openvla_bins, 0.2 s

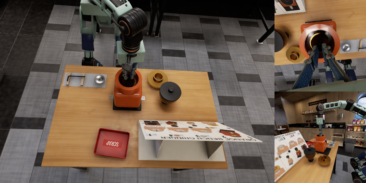R -38 -74 752, -9 46 88, -98 10 -15, 14. Base. Camera 850, 8 -46 -89

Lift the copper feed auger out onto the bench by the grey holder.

128 134 125 128 128 128 50 128 128 128
